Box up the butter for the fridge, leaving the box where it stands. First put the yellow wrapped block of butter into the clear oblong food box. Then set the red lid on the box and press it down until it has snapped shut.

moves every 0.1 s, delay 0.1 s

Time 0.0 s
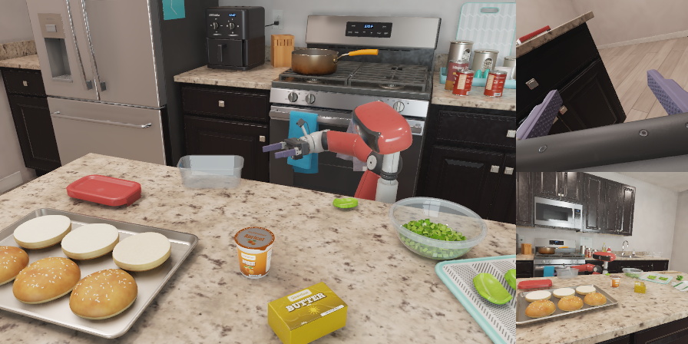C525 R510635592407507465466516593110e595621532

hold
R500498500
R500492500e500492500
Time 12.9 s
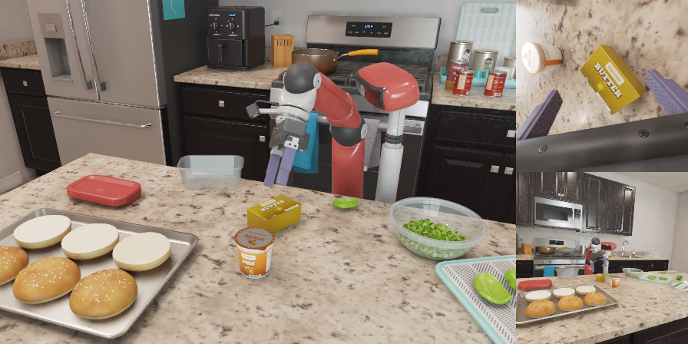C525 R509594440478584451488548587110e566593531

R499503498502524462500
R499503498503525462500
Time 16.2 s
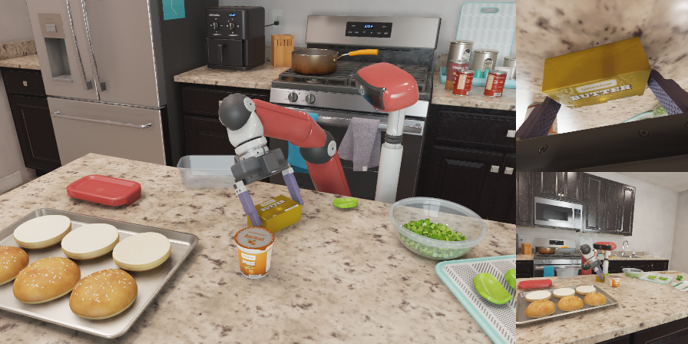C525 R512608433538582457576500566104e542600516

hold
hold
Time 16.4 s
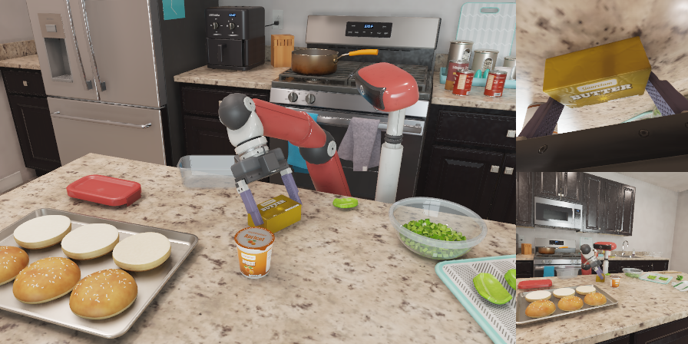C525 R512608433538582457576500566100e542601516

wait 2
R500492501
R499483503499501500500
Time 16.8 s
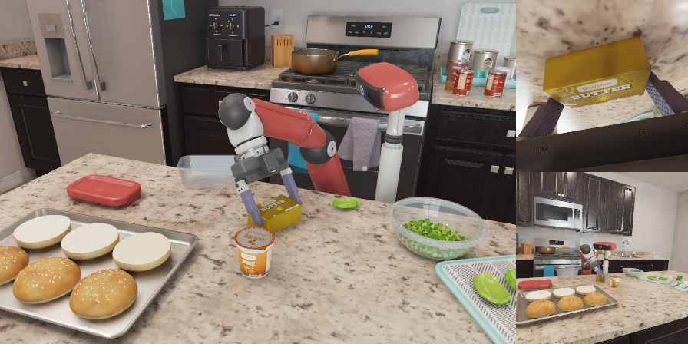C525 R512608433538582457576500566100e542601516

R496473511498504501500
R492465521498509502500
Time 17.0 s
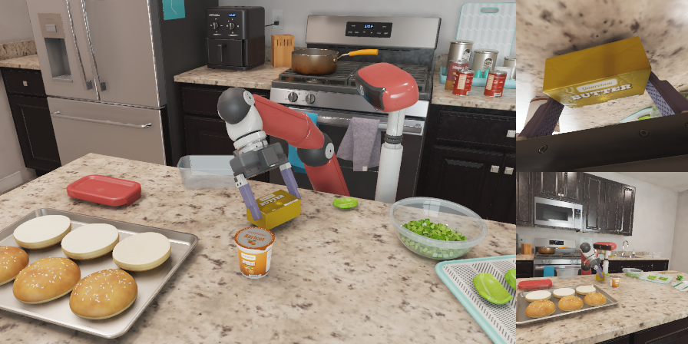C525 R512605434537582457576500565100e540602515

R487465531498513503500
R483471538498516503500
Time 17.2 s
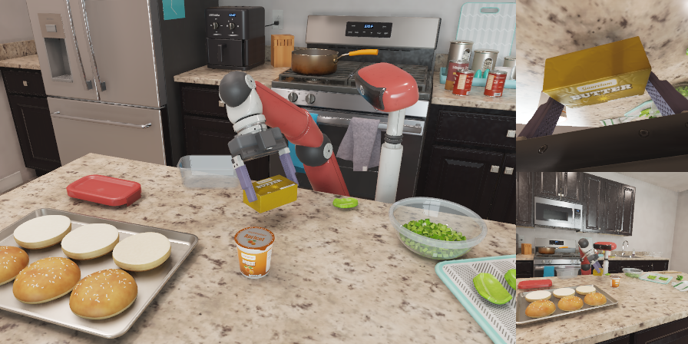C525 R509596439532582452581502558100e539602515

R480479544499519502500
R478487547500520500500
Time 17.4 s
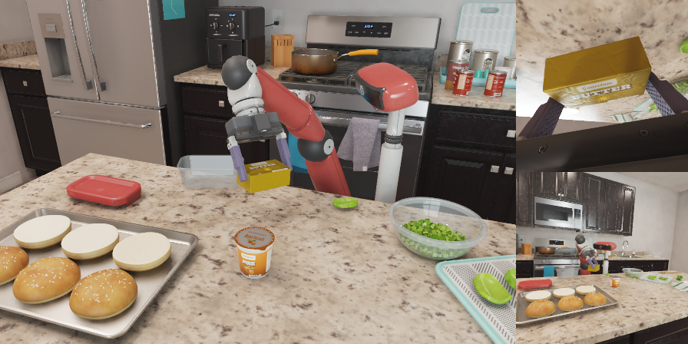C525 R505590448524582447588505547100e541600519

R477493549502521499500
R477496549503521499500
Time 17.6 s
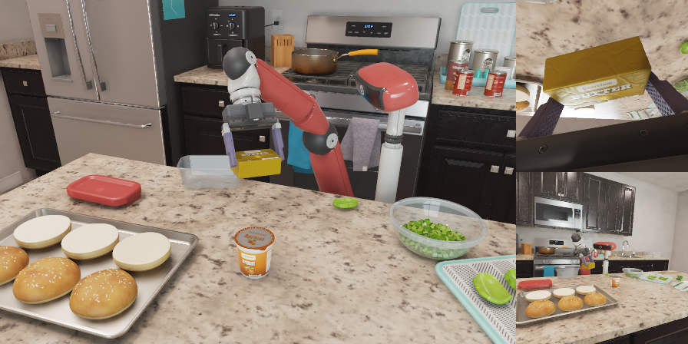C525 R499588459516582445594504533100e545597526

R479498547503520499500
R482498542503518500500
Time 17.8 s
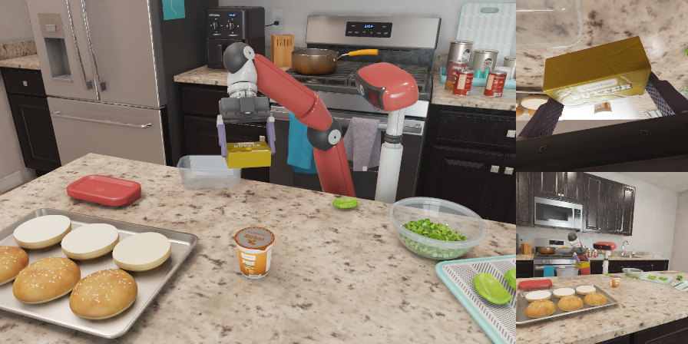C525 R494588469508583444598503517100e549596530

R486498532502513500500
R491498521501509500500
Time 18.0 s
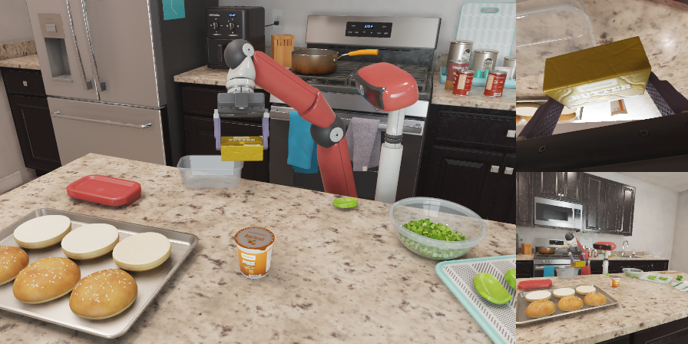C525 R490587478501584445600502505100e552595533

R496499511
R500499504501501500500
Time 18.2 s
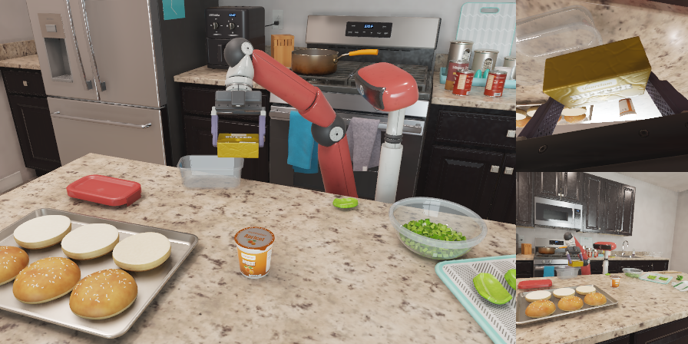C525 R489587481498584446600502499100e552594534

hold
hold
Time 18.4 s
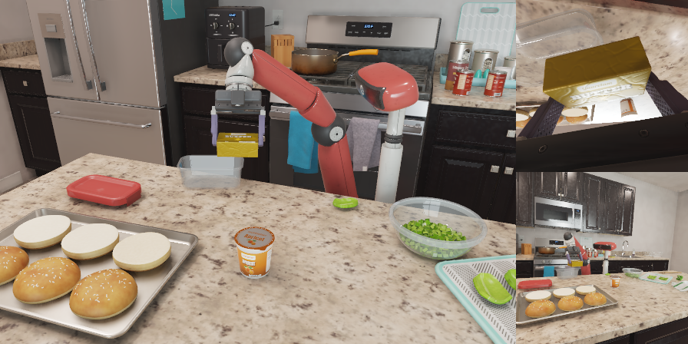C525 R488588482498584446600502499100e552594535

R495498500499500500500
R486498500498500501500
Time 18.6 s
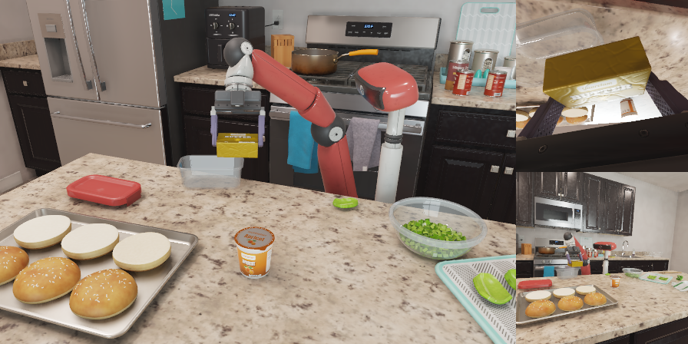C525 R488587481498584446600502500100e552594534

R472500499497499501500
R465501499496499501500e461514489
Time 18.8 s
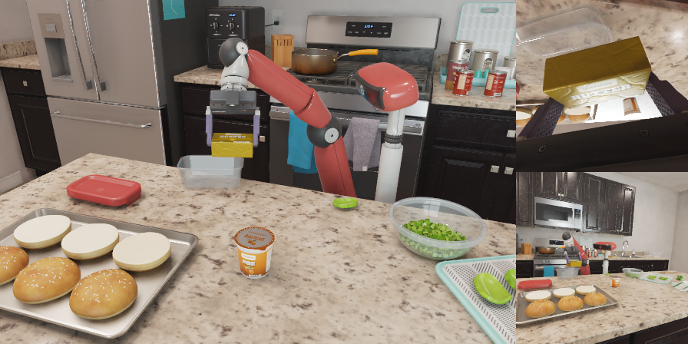C525 R484587481498584445600502500100e549595534

R469508499497499499500e468512491
R480515498499499498500e484506496
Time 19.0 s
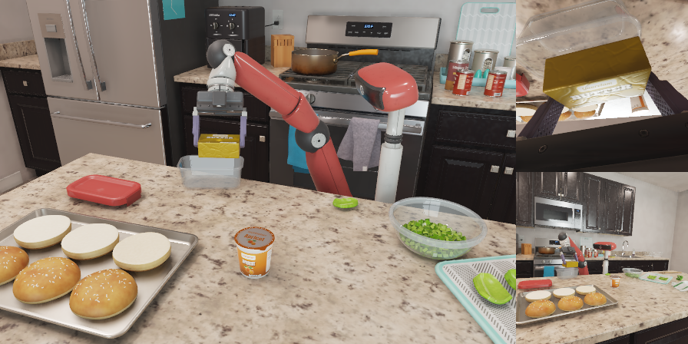C525 R475588481498582443600502500100e540598532

R491521501500500498500e506497502
R499525501e520492505
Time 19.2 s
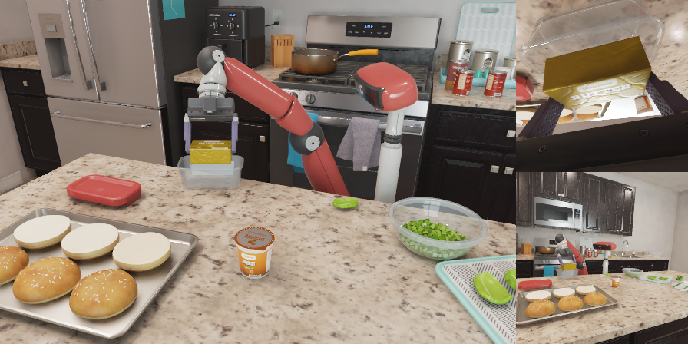C525 R471592481500582442600500501100e537600531

R502526501e523492506
R502525501e518494504
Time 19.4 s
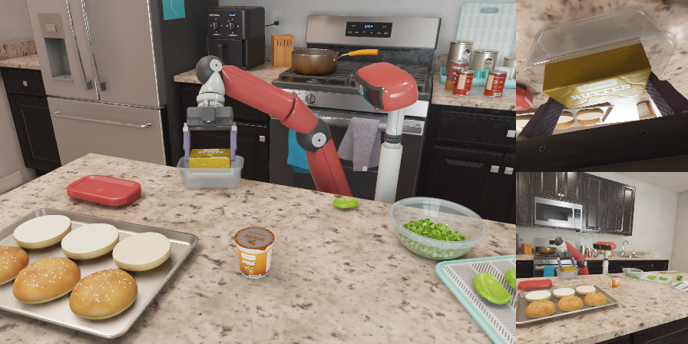C525 R472599481501582442600500501100e541598532

R501519501
R502513501500500500510
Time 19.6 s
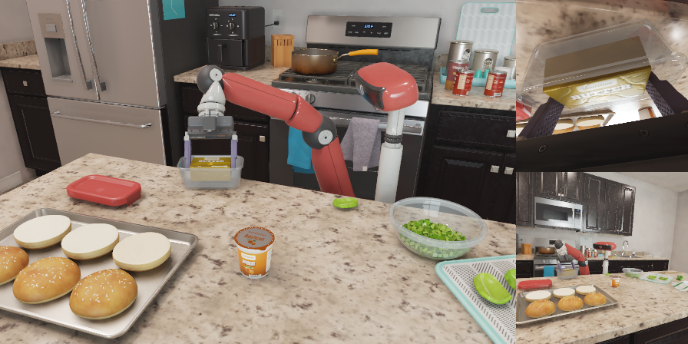C525 R471604481501582442600500501100e546596533

R502506501500500500505
hold
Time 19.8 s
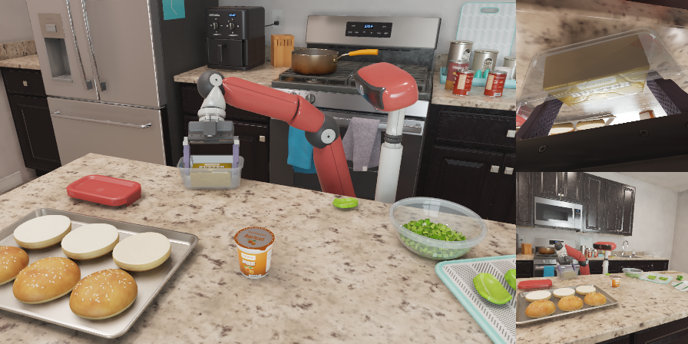C525 R472607481501582442600500501107e548596534

hold
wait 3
R501491501
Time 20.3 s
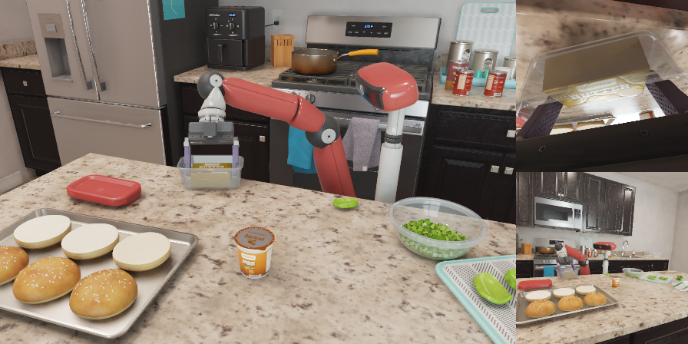C525 R472607481501582443600500501105e548596534

R501481501500500501500
R500469500501500502500
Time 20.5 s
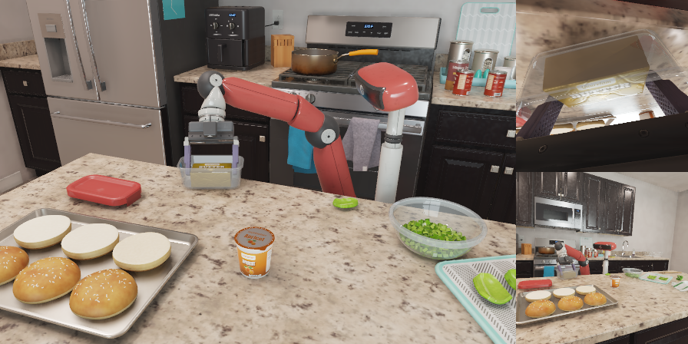C525 R472606481501582443600500501105e547596534

R499461499502499505500
R492464497506496516500
